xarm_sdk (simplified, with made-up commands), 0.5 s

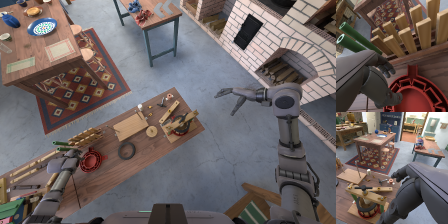R 461 -292 459, -25 42 -87, 86 52 0, 96, tips 15 -12 123, 26 105 124, 5 106 125, -16 106 122, -40 102 103. L 214 655 69, -13 -18 -97, -62 -75 23, 46, tips 15 -16 124, 23 -77 125, 5 -77 125, -11 -40 66, -27 -38 59. Base. Head 0 69. Camera 216 0 981, 36 0 -93, 0 -100 0
right.set_servo_cartesian([461.0, -291.6, 458.7, -179.8, -29.3, 120.9])
right.set_gripper_position(850)
right.move_thumb(15.1, -12.1, 123.1)
right.move_index(25.9, 105.4, 124.4)
right.move_middle(5.0, 106.3, 125.3)
right.move_ring(-16.1, 106.2, 121.7)
right.move_little(-39.7, 102.0, 103.2)
left.set_servo_cartesian([213.6, 654.8, 68.9, 166.8, -0.7, -39.2])
left.set_gripper_position(407)
left.move_thumb(15.2, -16.3, 123.8)
left.move_index(23.2, -77.5, 125.3)
left.move_middle(5.0, -77.3, 125.1)
left.move_ring(-11.3, -40.1, 66.0)
left.move_little(-27.0, -37.6, 59.4)
base.move(0.0, 0.0, 0.0)
head.move(0.1, 68.7)

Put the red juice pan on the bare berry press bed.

right.set_servo_cartesian([460.9, -291.4, 458.5, -179.8, -29.3, 120.9])
right.move_thumb(15.0, -12.0, 123.1)
left.set_servo_cartesian([214.9, 654.7, 54.5, 167.2, -0.5, -38.9])
left.move_thumb(15.1, -16.5, 124.1)
left.move_index(23.3, -77.5, 125.5)
left.move_middle(5.0, -77.0, 125.1)
left.move_ring(-11.3, -39.5, 66.1)
left.move_little(-27.0, -37.5, 59.5)
